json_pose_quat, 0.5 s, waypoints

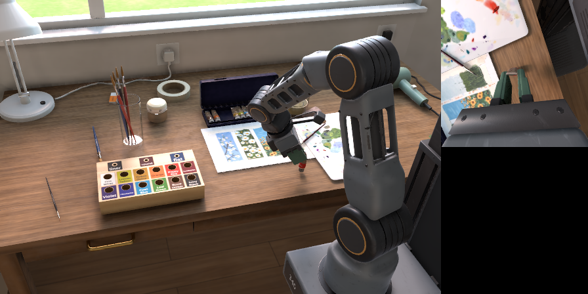R 59 -340 60, -52 12 -85, 21 98 1, 15. Base. Camera 525 496 794, -23 -76 -61, -96 27 3
{"arm": {"position": [0.059, -0.340, 0.060], "rotation": [0.275, -0.099, -0.956, -0.034], "gripper": 0.015}, "base": [0.000, 0.000, 0.000]}

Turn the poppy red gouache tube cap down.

{"arm": {"position": [0.060, -0.340, 0.051], "rotation": [0.277, -0.104, -0.955, -0.032], "gripper": 0.032}}
